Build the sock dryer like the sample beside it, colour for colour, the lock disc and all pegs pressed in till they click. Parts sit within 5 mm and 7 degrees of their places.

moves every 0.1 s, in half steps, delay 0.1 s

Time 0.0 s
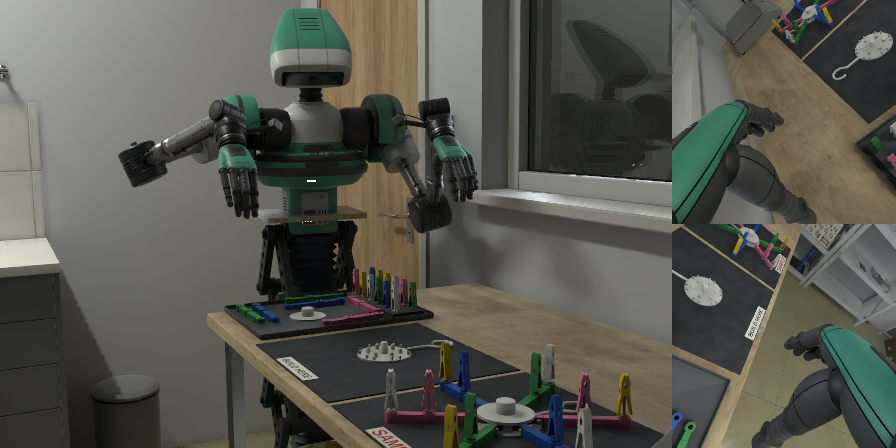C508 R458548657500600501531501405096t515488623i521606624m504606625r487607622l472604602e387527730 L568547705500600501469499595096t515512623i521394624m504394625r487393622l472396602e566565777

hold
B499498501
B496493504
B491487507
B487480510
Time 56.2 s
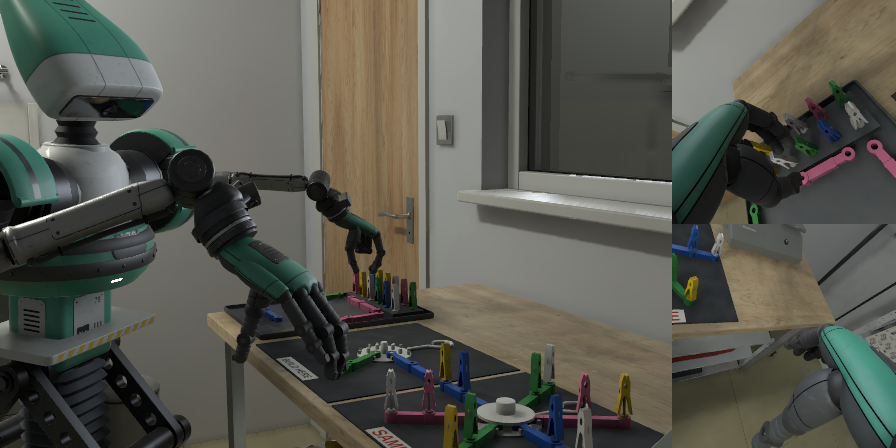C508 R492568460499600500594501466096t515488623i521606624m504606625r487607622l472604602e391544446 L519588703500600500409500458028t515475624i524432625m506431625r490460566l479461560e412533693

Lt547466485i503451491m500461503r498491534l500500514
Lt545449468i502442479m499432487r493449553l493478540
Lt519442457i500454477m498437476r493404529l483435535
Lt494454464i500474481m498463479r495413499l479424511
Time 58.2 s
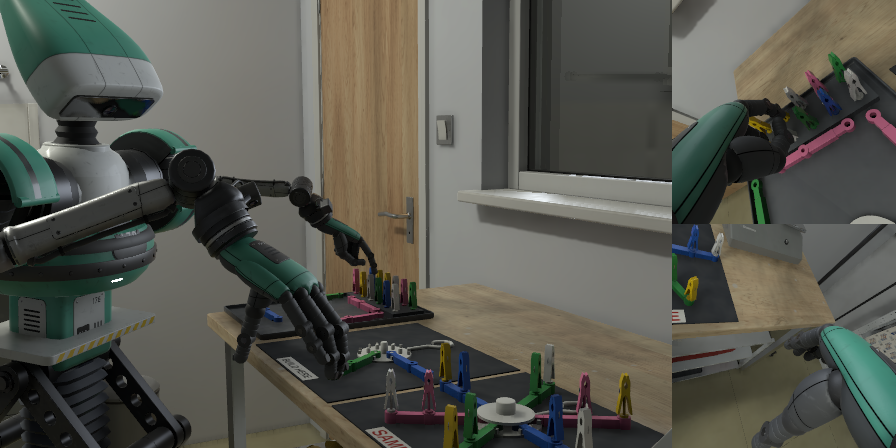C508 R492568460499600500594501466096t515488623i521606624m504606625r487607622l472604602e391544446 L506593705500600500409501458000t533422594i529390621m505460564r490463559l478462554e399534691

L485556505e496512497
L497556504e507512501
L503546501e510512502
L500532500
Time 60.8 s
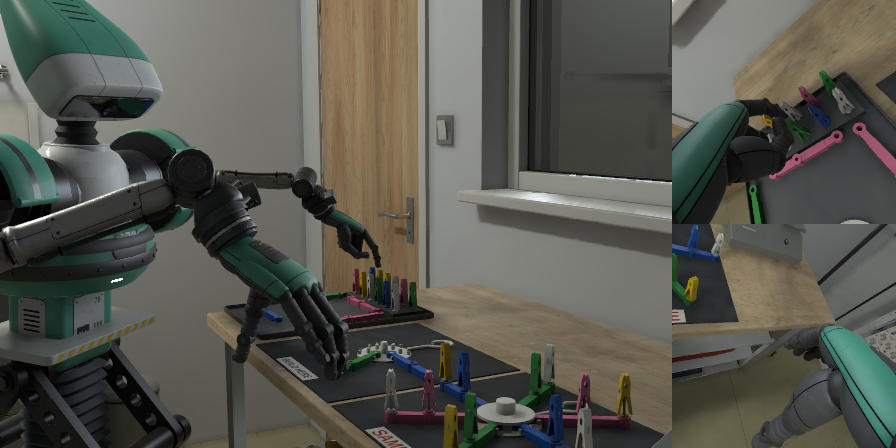C508 R492568460499600500594501466096t515488623i521606624m504606625r487607622l472604602e391544446 L511586699500600500409500458000t533423595i528391621m505460564r490462559l478462554e404532692

Lt489566528i496503503m500459556r500499503l501500502
Lt486572513i496505503m502435545r500498506l501499504
Lt488548500i498504501m501446519
Lt492525496i499501501l500499503
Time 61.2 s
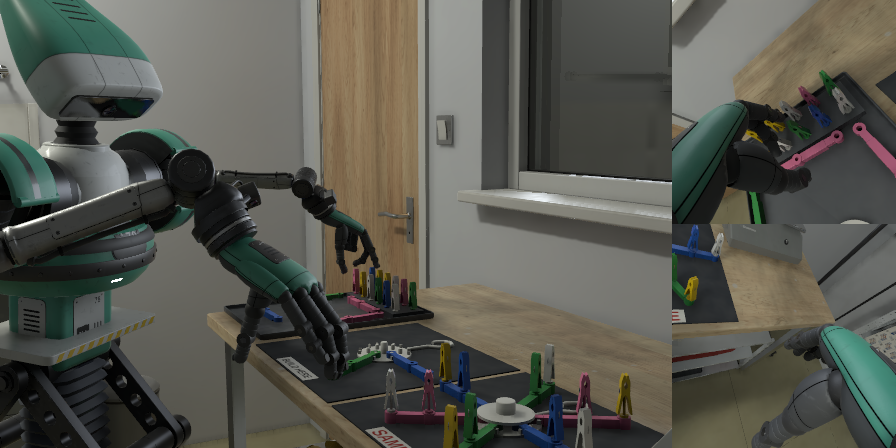C508 R492568460499600500594501466096t515488623i521606624m504606625r487607622l472604602e391544446 L511586699500600500409500458063t523486627i524393624m506423623r490462562l479462557e404532692

Lt496510497m500490499
Lr500499501
Lr500499501
Lt500495501i500503501m500501500
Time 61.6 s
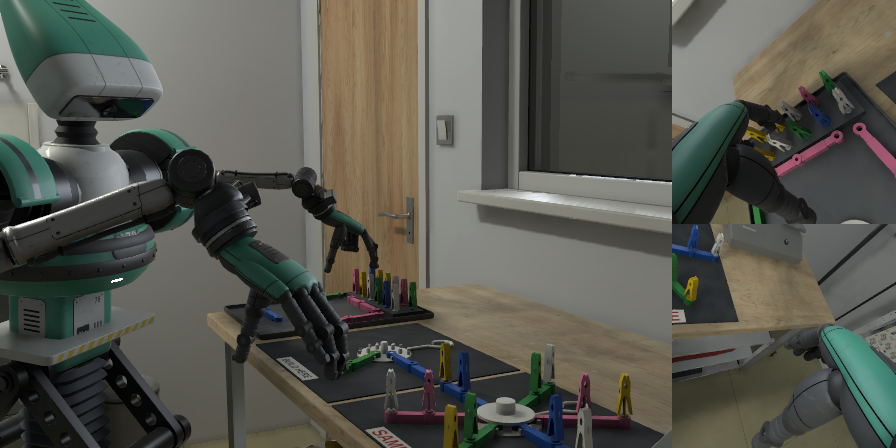C508 R492568460499600500594501466096t515488623i521606624m504606625r487607622l472604602e391544446 L511586699500600500409500458096t515512623i524394624m506394625r490460566l478461559e404532692

L500496500t500489501i500511501m500507500
L501492502t500484501i500515501m500512500e500506500
L500488500t500487500i500512500m500512500e497510499
L500488500t500487500i500512500m500512500e496500500
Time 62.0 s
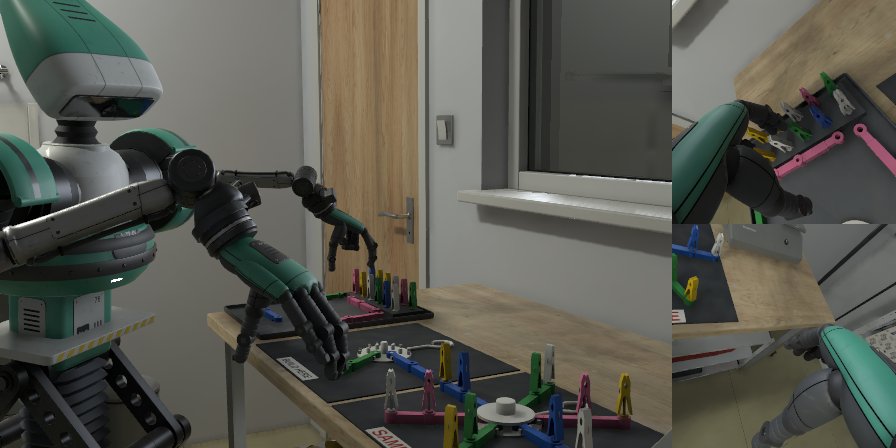C508 R492568460499600500594501466096t515488623i521606624m504606625r487607622l472604602e391543446 L511584699500600500409500458074t515496624i523409625m506405625r490460566l478461559e404533692

L500492500t500487500i500512500m500512500
Lt500486500i500512500m500512500
Lt500488500i500512500m500512500
Lt500491500i500511500m500512500
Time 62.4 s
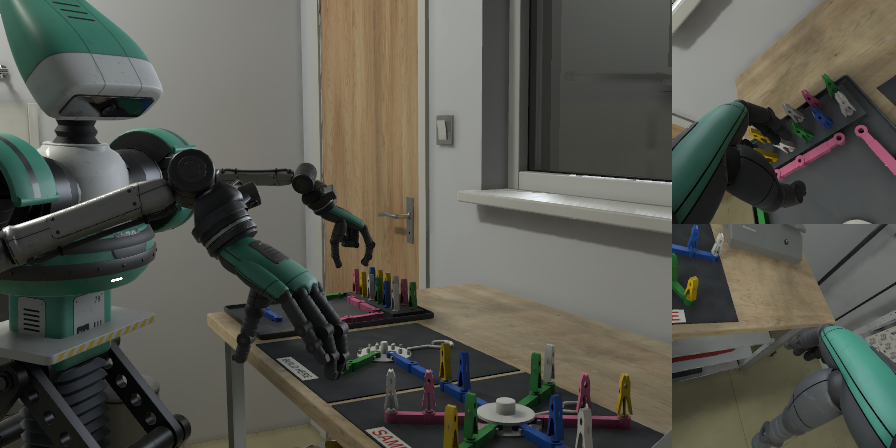C508 R492568460499600500594501466096t515488623i521606624m504606625r487607622l472604602e391543446 L511584699500600500409500458043t515481624i523424625m506420625r490460566l478461559e404533692

Lt500499500i500505500m500511500
Lt500498500i500503500m500505500
Lt500501500m500500499
Lt500496499i500503499m500501499r500500499l501500499
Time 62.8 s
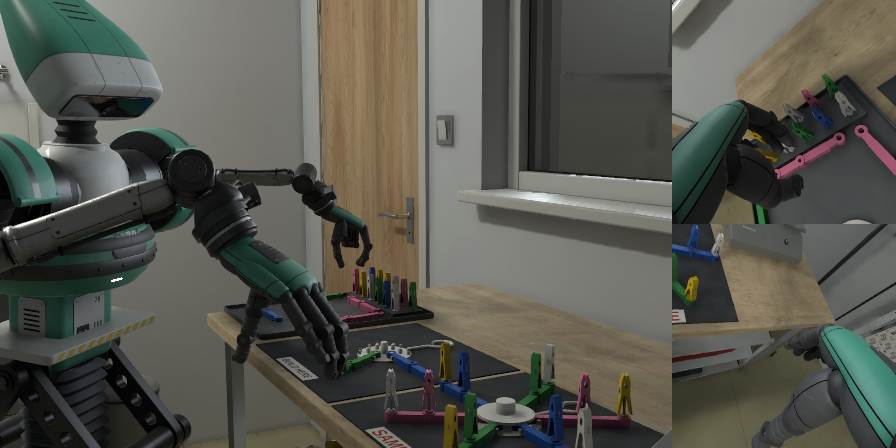C508 R492568460499600500594501466096t515488623i521606624m504606625r487607622l472604602e391543446 L511584699500600500409500458030t515476624i523432625m506430625r490460565l479461559e404533692

Lt500498500i500501500m500502500r500500501l501500500
Lt500498500i500501500m500501500r500500501
Lt500494499i500503500m500502500r500500498l500499499
Lt500501500i500499500m500499500r500500499l500499500
Lt500501500m500500501r500500501l500500501
Lm500500501r500500501
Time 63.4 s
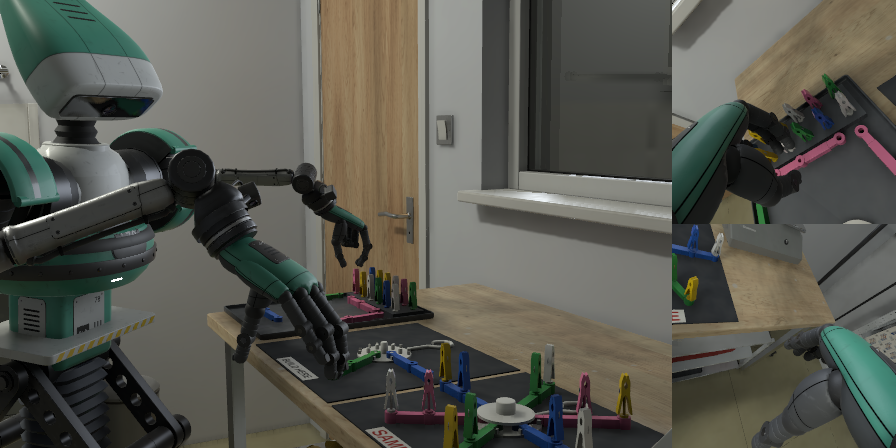C508 R492568460499600500594501466096t515488623i521606624m504606625r487607622l472604602e391543446 L511584699500600500409500458027t515474624i523433625m506431625r490460565l479460559e404533692

L500500500m500501500
L500502500
L500516500i500501500
L500532500
L500548500
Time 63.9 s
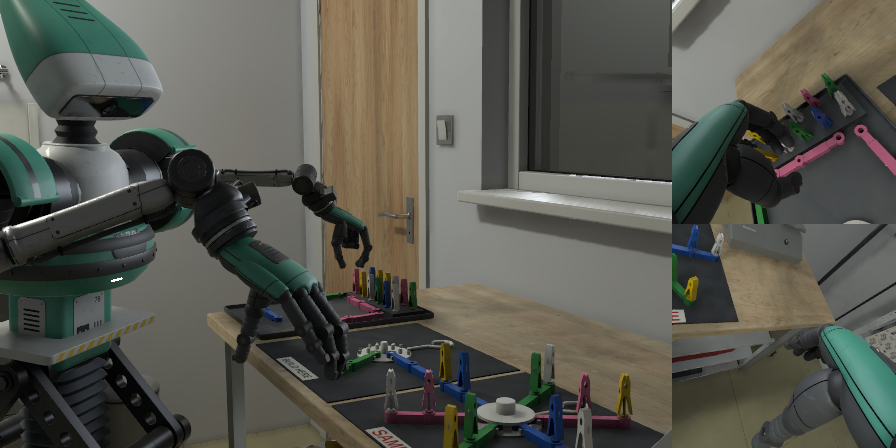C508 R492568460499600500594501466096t515488623i521606624m504606625r487607622l472604602e391543446 L511586699500600500409500458028t515475624i523432625m506432625r490460566l479461560e404533692

L500560500e504512500
L500554500
L500538500
L500520500
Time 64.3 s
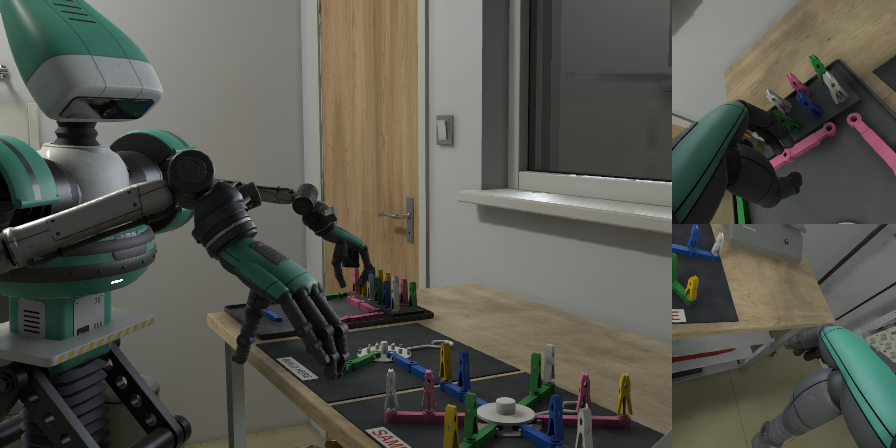C508 R492568460499600500594501466096t515488623i521606624m504606625r487607622l472604602e391544446 L512597699499600500409499458028t515475624i523432625m506432625r490460566l479461560e406535692

hold
hold
hold
hold
L498502505502500495500
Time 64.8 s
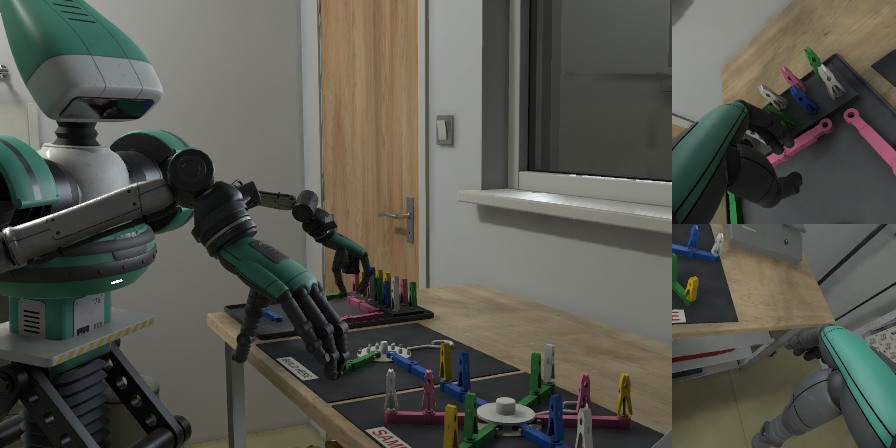C508 R492568460499600500594501466096t515488623i521606624m504606625r487607622l472604602e391544446 L512599699500600500409500458028t515475624i523432625m506432625r490460566l479461560e406535692

L496504515505500488500
L493508526508500480500
L491514531511500477500
L493516530511500477500
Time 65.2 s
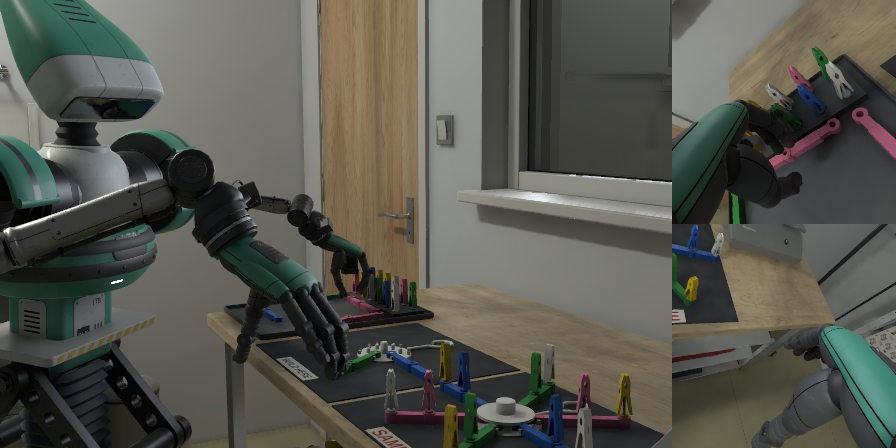C508 R492568460499600500594501466096t515488623i521606624m504606625r487607622l472604602e391544446 L511601703510599504410511459028t515475624i523432625m506432625r490460566l479461560e400537691

L496516524508500480500
L498518514505500488500
L501520506
L502518504
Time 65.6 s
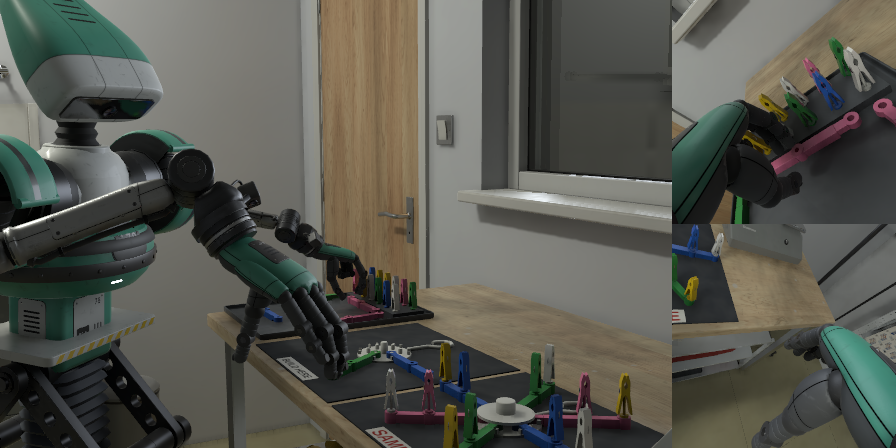C508 R492568460499600500594501466096t515488623i521606624m504606625r487607622l472604602e391544446 L511604708522597510412524460028t515475624i523432625m506432625r490460566l479461560e397541689

L501514502
L500510500
L499506498
hold
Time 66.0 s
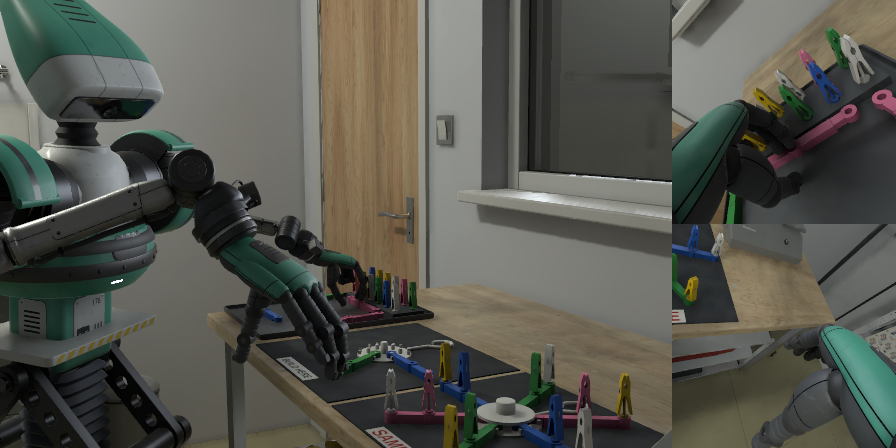C508 R492568460499600500594501466096t515488623i521606624m504606625r487607622l472604602e391544446 L511607708522597510412524460028t515475624i523432625m506432625r490460566l479461560e397542689

L500504500500500500500
hold
Li501499500
hold
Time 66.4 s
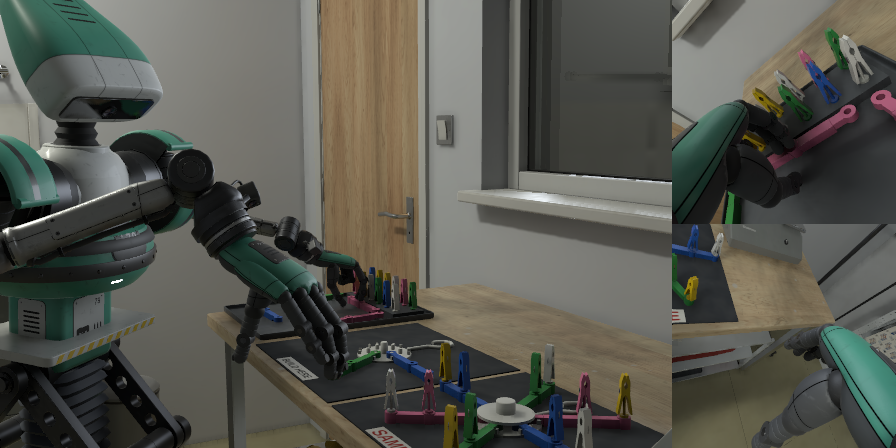C508 R492568460499600500594501466096t515488623i521606624m504606625r487607622l472604602e391544446 L511607708522597510412524460028t515475624i524432625m506432625r490460566l479461560e397543689

L496502500
L492502497
L486502494
L480502492i499502500
L478502491i499503500e485488496
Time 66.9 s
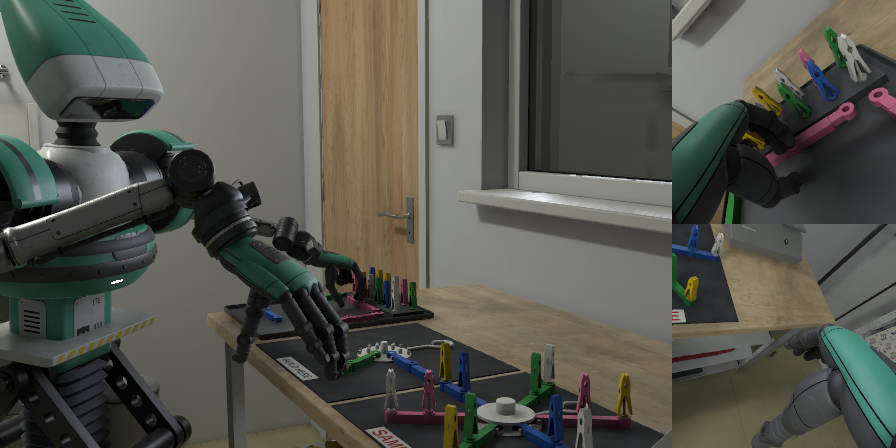C508 R492568460499600500594501466096t515488623i521606624m504606625r487607622l472604602e391544446 L509607707522597510412524460029t515475624i524429625m506432625r490460566l479461560e394543688

L478502491e485484496
L480502492e488484497
L482500491e485484496
L484498494e490482498
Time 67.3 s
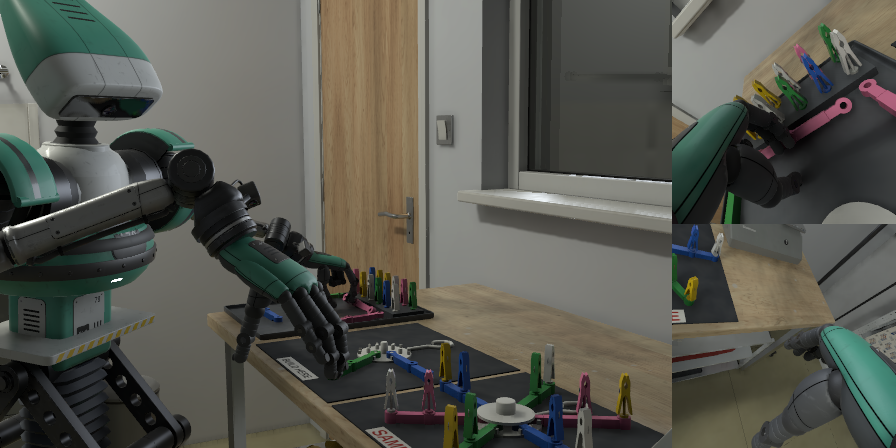C508 R492568460499600500594501466096t515488623i521606624m504606625r487607622l472604602e391543446 L504608705522597510412524460028t515475624i524432625m506432625r490460566l479461560e391539687

L490494494e494478501
L501484493497500504500
L511480495495500509500
L528474489492500520500
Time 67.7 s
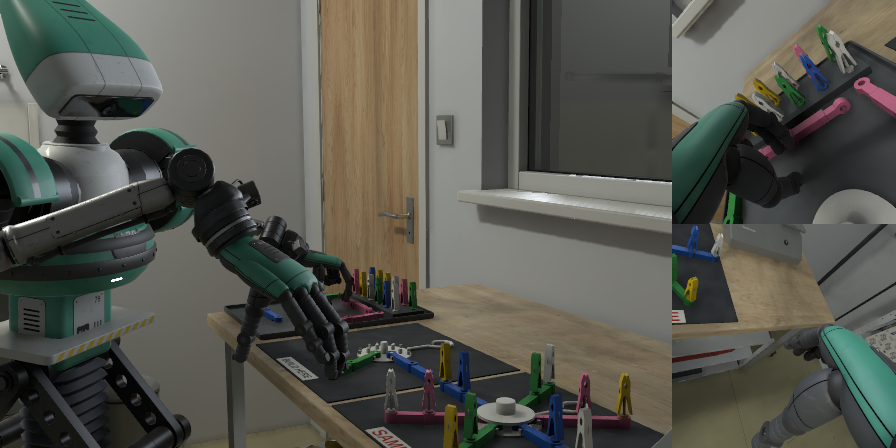C508 R492568460499600500594501466096t515488623i521606624m504606625r487607622l472604602e391543446 L503606704520598509411522459028t515475624i524432625m506432625r490460566l479461560e393533688

L541474480489500528500
L540480476488500526500i500499500
L528484484492500520500
L512490492496500511500
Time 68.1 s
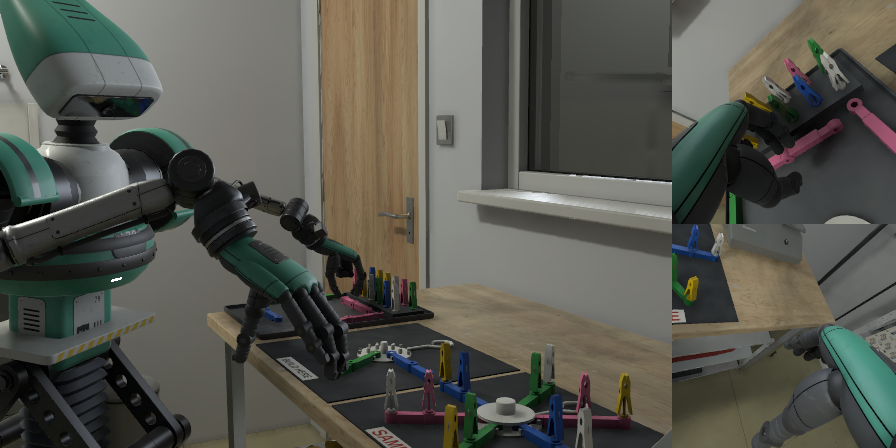C508 R492568460499600500594501466096t515488623i521606624m504606625r487607622l472604602e391543446 L509601700505600502409505458028t515475624i524432625m506432625r490460566l479461560e404526692

L503496496
hold
hold
L506508508501502493500t500499500i500502500m500502500
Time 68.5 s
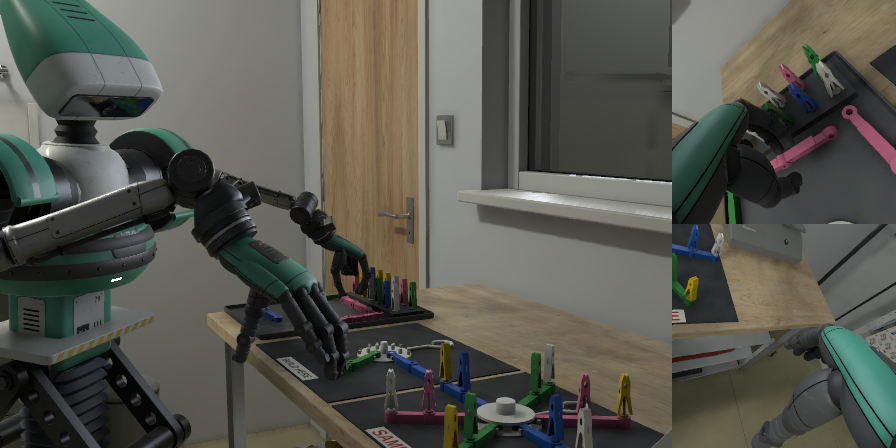C508 R492568460499600500594501466096t515488623i521606624m504606625r487607622l472604602e391543446 L511600699500600500409500458028t515475624i524431625m506432625r490460566l479461560e408525693

L512516512505502487500t500498500m500501500l500500499
L515522513507502483500t500494499i500504499m500503499r500500498l500500498
L514526511506504484500t500501500i500501500m500500501r500500501l501500500
L508528507504502489500t500498500i500502500m500502500r499500500l501500500
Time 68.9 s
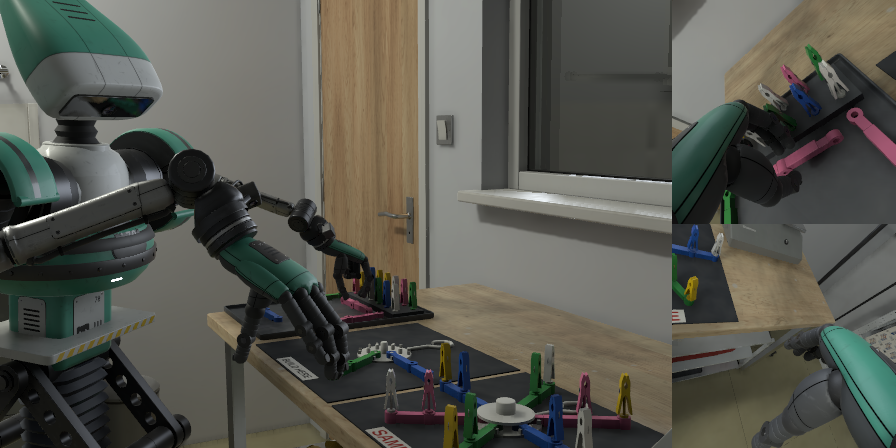C508 R492568460499600500594501466096t515488623i521606624m504606625r487607622l472604602e391543446 L514604701509600504409510460022t515471623i524435625m506434625r490460565l479461559e408528693

L501524502t500501501i500499501m500500501r500500501l500500501
L496516497499500503500t500498500i500501500m500502499
L494506496496500506500t500501500i500499500m500499500
L487502495497500508500t500501500
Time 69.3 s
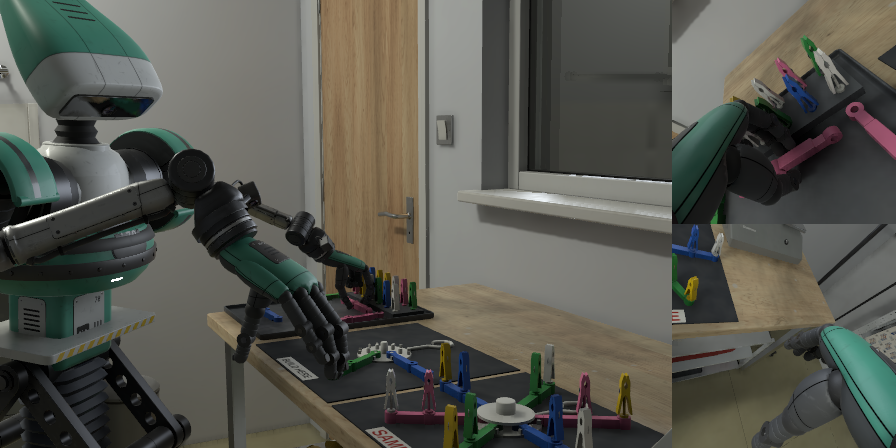C508 R492568460499600500594501466096t515488623i521606624m504606625r487607622l472604602e391543446 L514609701511599504409511461022t515471624i524435625m506435625r490460566l479461560e409528693

L481500494497500508500
L478500491497500508500e488498497
L477498489498500505500e485498496
L477498489498500505500e483490497
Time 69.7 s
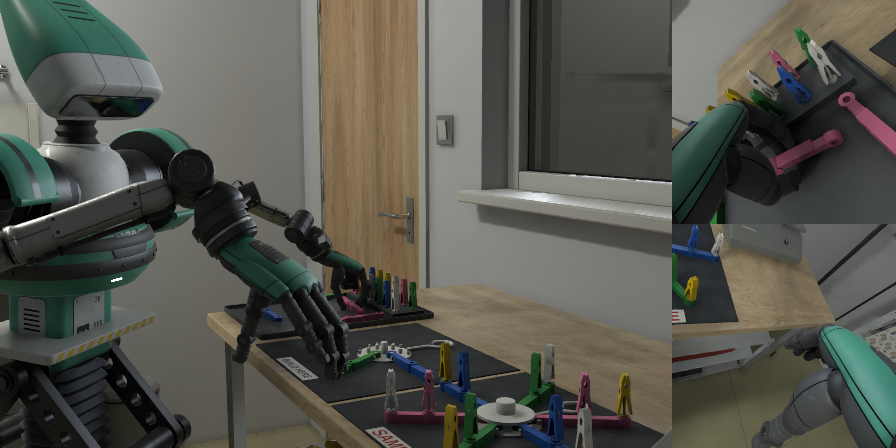C508 R492568460499600500594501466096t515488623i521606624m504606625r487607622l472604602e391544446 L510609700505600502408505460024t515472624i524434625m506433625r490460566l478461560e407527693

L475498490498500505500e485490496
L475500490497500504500
L475500490497500504500
L480498492497500504500
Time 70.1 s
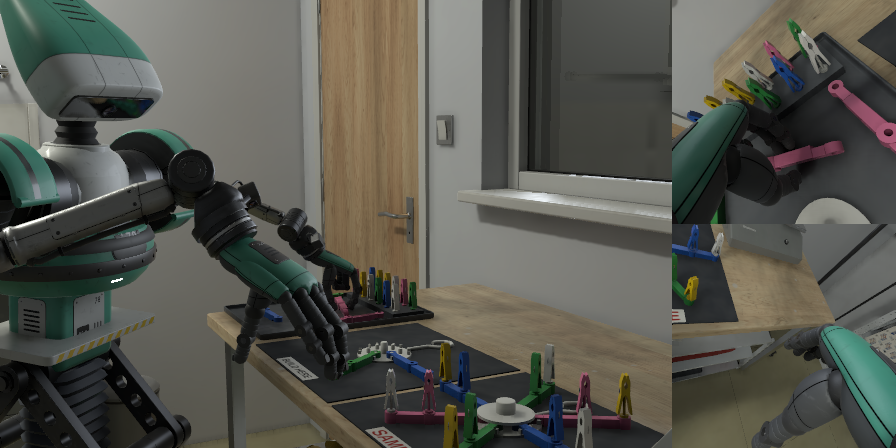C508 R492568460499600500594501466096t515488623i521606624m504606625r487607622l472604602e391544446 L504609698502600500408502460024t515472624i524434625m506433625r490460566l478461560e403525692

L487496495
L496484497498500501500
L504472498497500499500
L505468497496500495500
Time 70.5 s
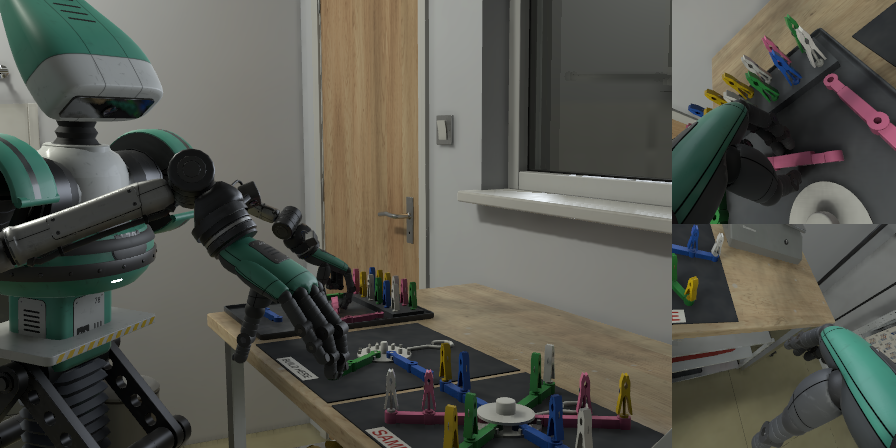C508 R492568460499600500594501466096t515488623i521606624m504606625r487607622l472604602e391544446 L502606696501600499408501460024t515472624i524434625m506433625r490460566l478461560e401523691

L503468496495500494500
L501480497496500495500
hold
hold
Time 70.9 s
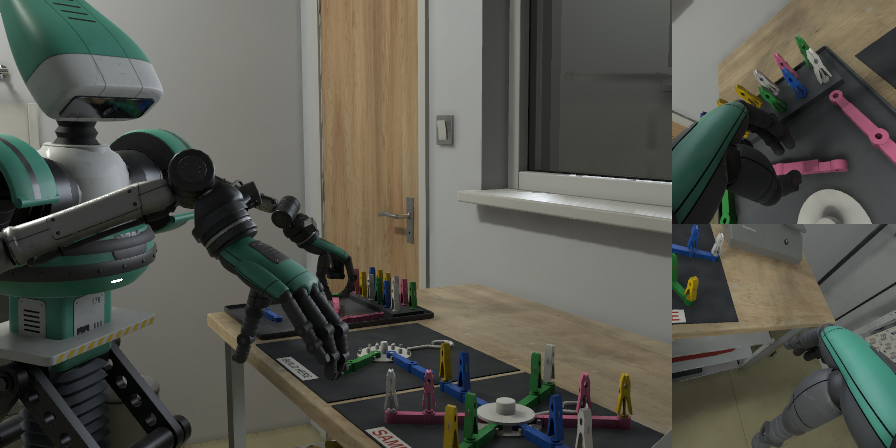C508 R492568460499600500594501466096t515488623i521606624m504606625r487607622l472604602e391544446 L503601696504600496408502460024t515472624i524434625m506433625r490460566l478461560e399522690

L500500500
L501500502500504500500t500498500i500503500m500503500
L505502511503516501500i500501500m500501500
L512506521504530503500t500494499i500503499m500503499r500500498l500500498e525486506
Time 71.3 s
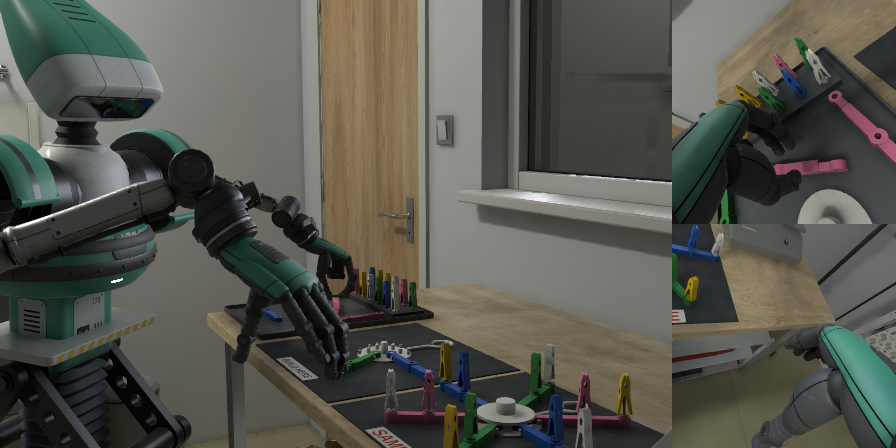C508 R492568460499600500594501466096t515488623i521606624m504606625r487607622l472604602e391544446 L503601696504600496407502463022t515472624i524435625m506435625r490460566l478461560e399522690

L519508531504540505500t500501500i500501500m500501500r499500500l501500500e533490508
L521510534506544504500t500498500i500502500m500502500r500500499e533504508
L515512526505534502500t500501501i500500501r500500501l500500501
L509512514503520501500t500498500i500501500
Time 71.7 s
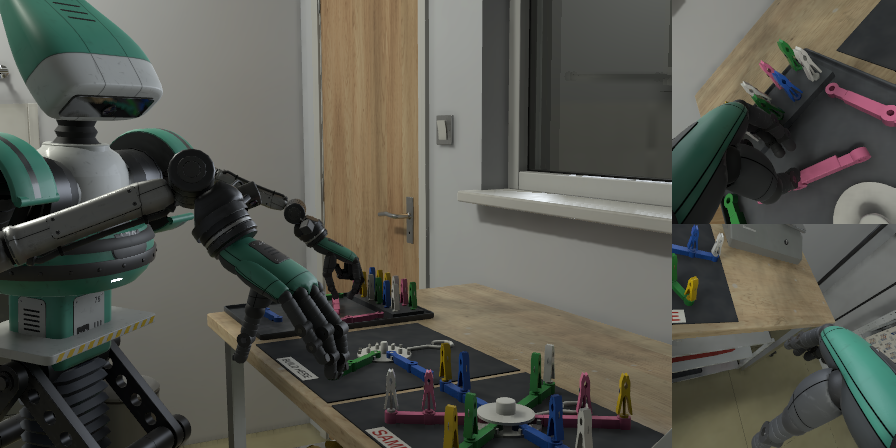C508 R492568460499600500594501466096t515488623i521606624m504606625r487607622l472604602e391543446 L507603702500600499400500490018t515469624i524437625m506436625r490460565l479461559e406520692

L503510505t500494499i500503499m500504499r500500499l500500498
L500510500t499500500i500501500m500500501r500500501l501500500
L502506499t500502500i500499500m500499500
L507502501t500503501r500500501l500500501
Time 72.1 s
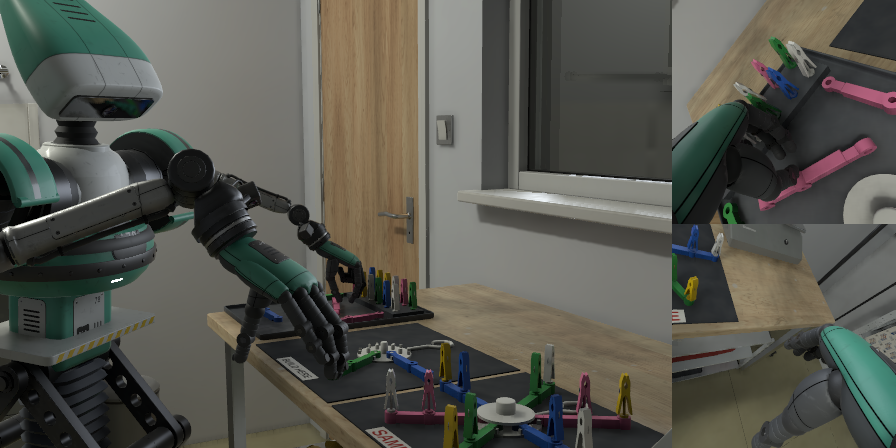C508 R492568460499600500594501466096t515488623i521606624m504606625r487607622l472604602e391544446 L508605703500600499400500496013t515467624i524438625m506438625r490460566l479461559e408523693

L512504501t500503501
L513506500
L512508501
L510508502
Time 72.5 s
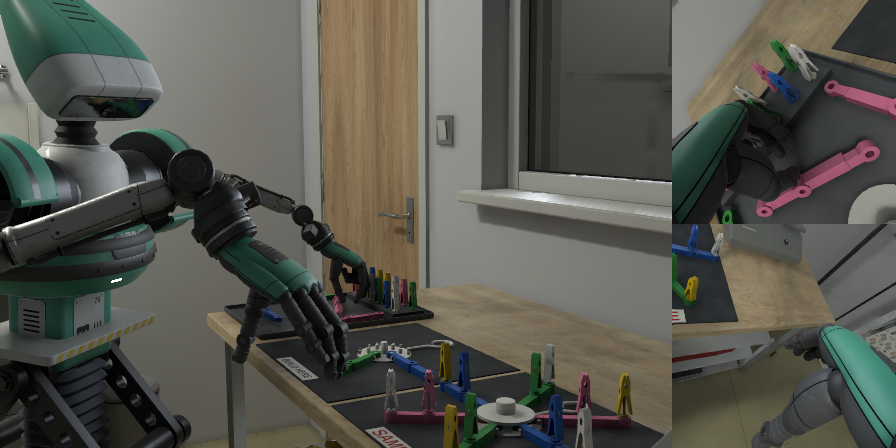C508 R492568460499600500594501466096t515488623i521606624m504606625r487607622l472604602e391544446 L511606704500600499400500496015t515467624i524437625m506437625r490460566l478461560e411523693

L509504500t500504501
L507496501
L505482502
L501472497t500501500
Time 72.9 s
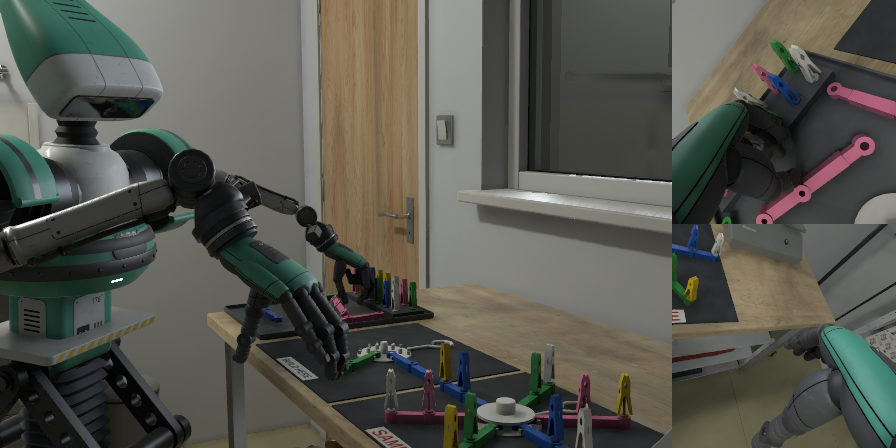C508 R492568460499600500594501466096t515488623i521606624m504606625r487607622l472604602e391544446 L512605704500600500400500496019t515471625i524437625m506437625r490460566l478461560e412524693

L489474486t500499499
L478480473
L474486468t500499500
L475490472
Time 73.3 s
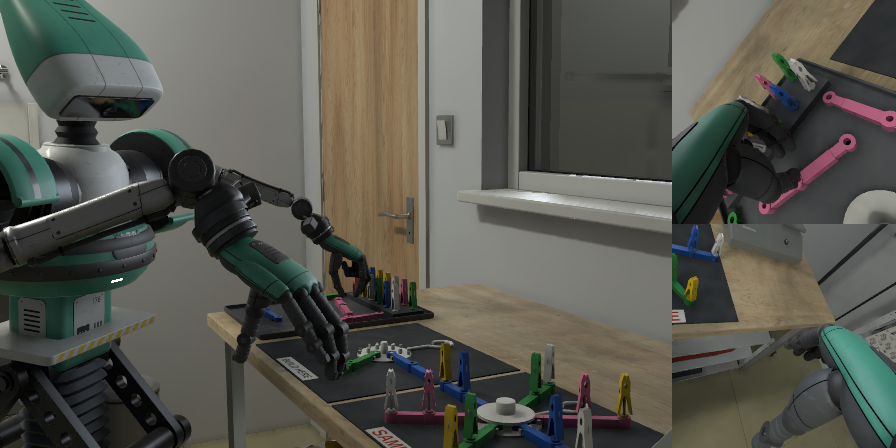C508 R492568460499600500594501466096t515488623i521606624m504606625r487607622l472604602e391544446 L508601699500600500400500496018t515470624i524437625m506437625r490460566l478461560e407520692

L484496486
L496498495
hold
hold
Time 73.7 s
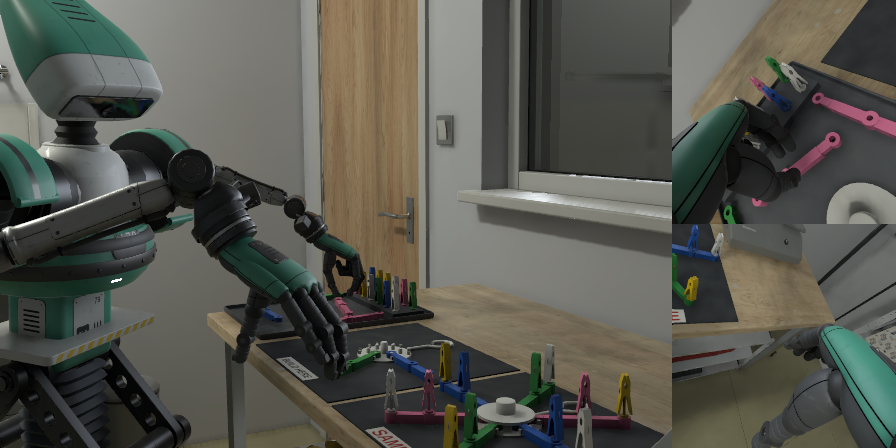C508 R492568460499600500594501466096t515488623i521606624m504606625r487607622l472604602e391544446 L507600697500600500400500496018t515470625i524437625m506437625r490460566l478461560e405519692

L502510499500490500500t500503500i500497500m500497500
L502522499500480500500t500505500i500495500m500495500
L502534499500480500500
L502540499501484502500
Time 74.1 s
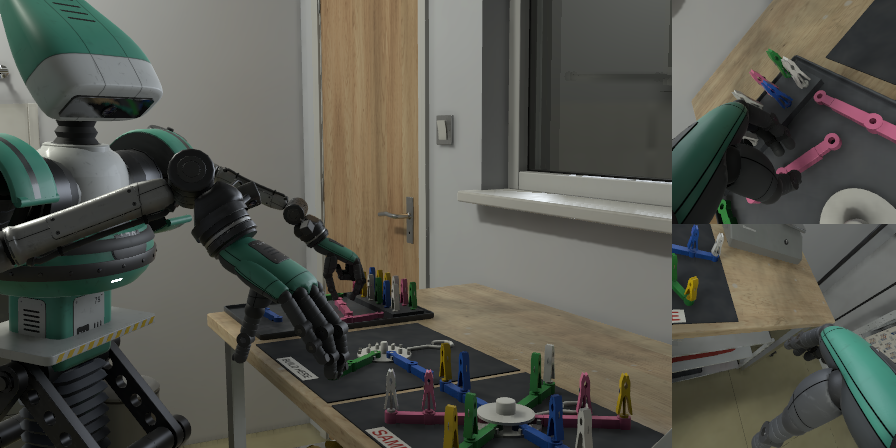C508 R492568460499600500594501466096t515488623i521606624m504606625r487607622l472604602e391544446 L507604697500600500401500485026t515474625i524433625m506433625r490460566l478461560e408518692

L500532500
L499518503502496499500
L500506500
L499502498500500500500
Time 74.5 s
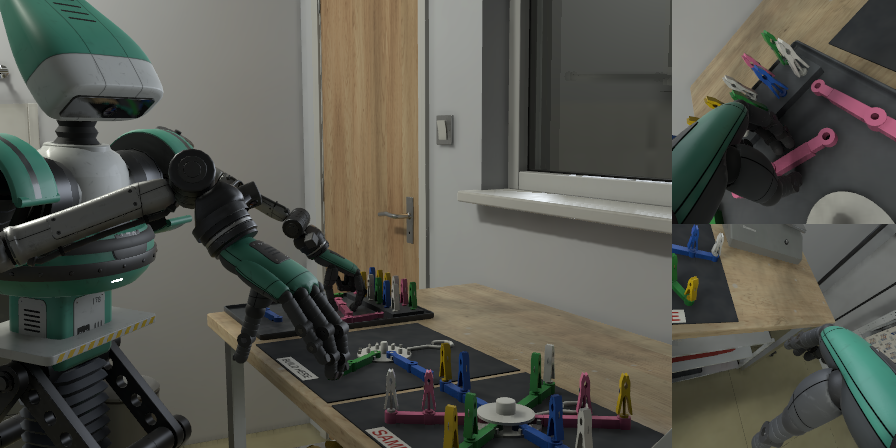C508 R492568460499600500594501466096t515488623i521606624m504606625r487607622l472604602e391544446 L507609697500600500402500481027t515474625i524432625m506432625r490460566l478461560e410519692

L500500500
hold
Lt500496500i500502500m500502500
Lt500494500i500504500m500504500
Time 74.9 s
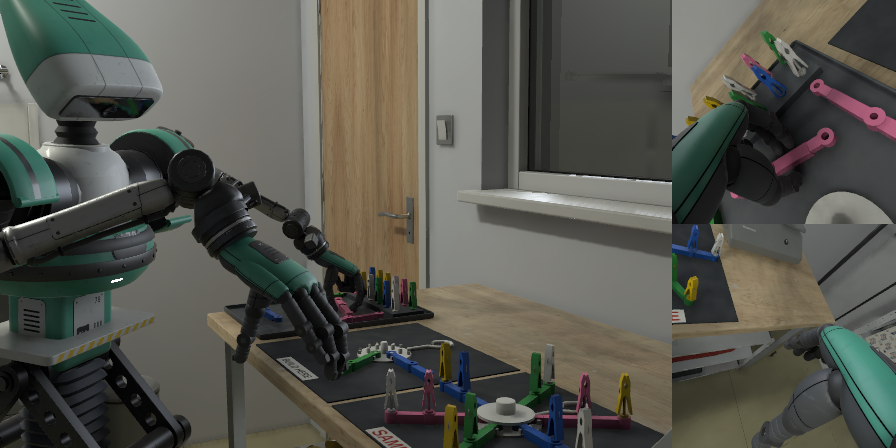C508 R492568460499600500594501466096t515488623i521606624m504606625r487607622l472604602e391544446 L507609697500600500402500481026t515474625i524433625m506432625r490460566l478461560e410519693

Lt500494500i500504500m500504500
Lt500495500i500504500m500504500
Lt500495500i500504500m500504500
Lt500495500i500504500m500504500
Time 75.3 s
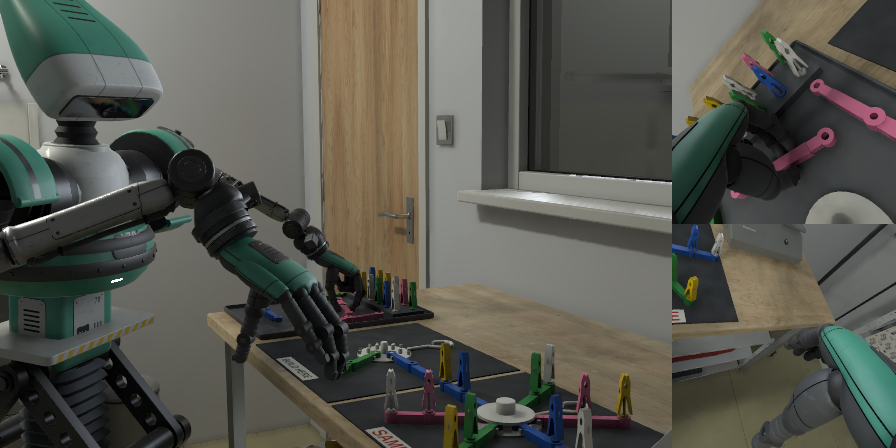C508 R492568460499600500594501466096t515488623i521606624m504606625r487607622l472604602e391544446 L507609697500600500402500481015t515467625i524437625m506437625r490460566l478461560e410519693

Lt500495500i500505500m500504500
Lt500498499i500501500m500501500
Lt500493498i499502499m500502499r500500499l500500499
Lt501489496i499504498m500504498r500500497l501500497
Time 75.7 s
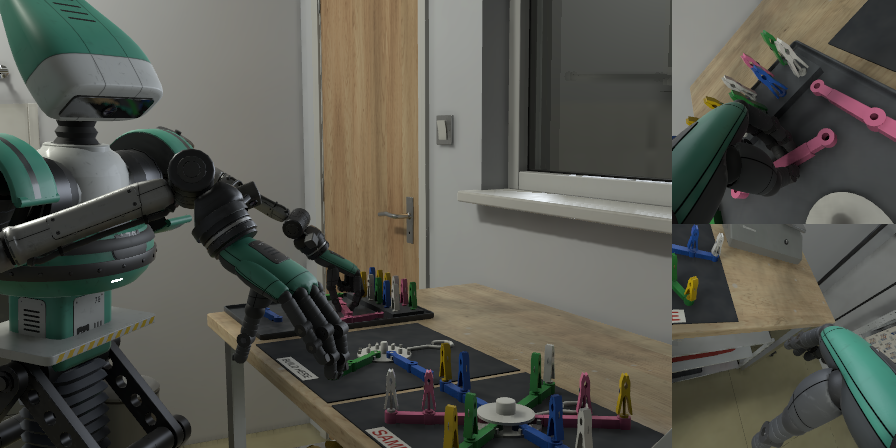C508 R492568460499600500594501466096t515488623i521606624m504606625r487607622l472604602e391544446 L507609697500600500402500481012t515466625i524439626m506439626r490460566l478461560e410519693

L500498500t501488496i499505498m500505498
L500492500t501488496i499506498m499506497r500500497l501499497
L500484500r500500497
L500464500r500500497l501500498e483496497
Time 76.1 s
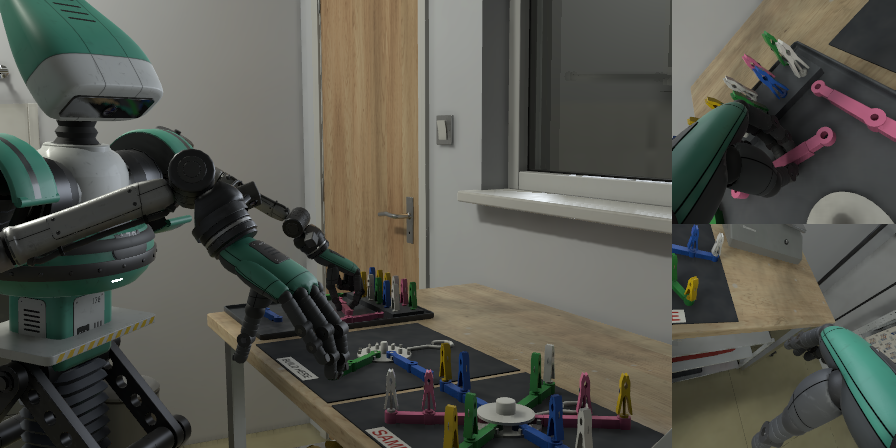C508 R492568460499600500594501466096t515488623i521606624m504606625r487607622l472604602e391544446 L507608697500600500402500481010t515464624i523439625m506439625r490460562l479460556e409518692

L500440500r500500497l500500498
L502418495500504500500
L504408485500510500500m500505498r500499497l500500498
L516420463500522500500e489498496
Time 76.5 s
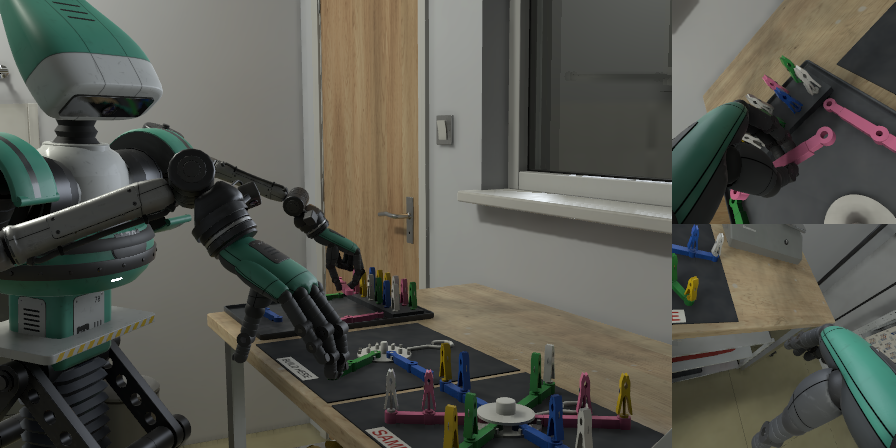C508 R492568460499600500594501466096t515488623i521606624m504606625r487607622l472604602e391543446 L507594696500600500401500483010t515464624i523439625m506439625r490460560l479460554e405516691

L527442442498536501500r500499498l500499498e506514504
L541468415497552499500
L548488397499564498500
L552498388500570500500r499499499l500499499
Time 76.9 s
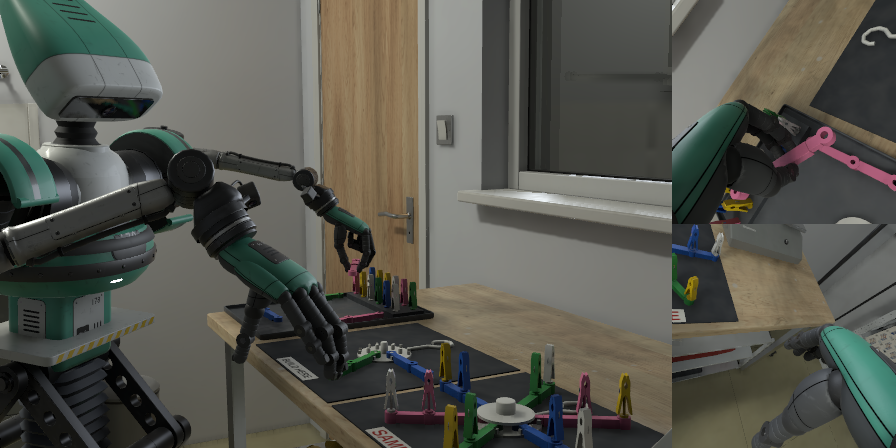C508 R492568460499600500594501466096t515488623i521606624m504606625r487607622l472604602e391544446 L515583678500600500402500521010t515464624i523439625m506439625r490459557l478459552e410519693

L554498387500572500500
L553498385499572498500
L551500386499572498500r500498499
L551500386499570498500
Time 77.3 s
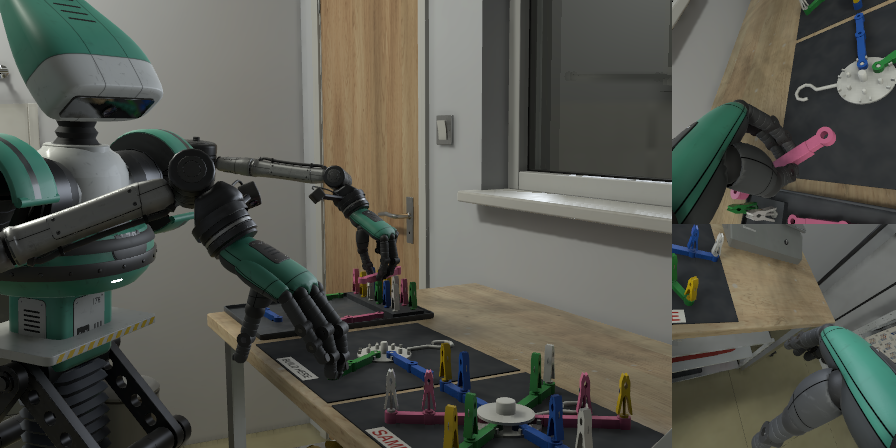C508 R492568460499600500594501466096t515488623i521606624m504606625r487607622l472604602e391544446 L525583657500600500423500563010t515464624i523439625m506439625r490458556l478458551e425524694

L551500386501570497500
L551500386501572497500
L551500386499570498500
L549504391499566498500
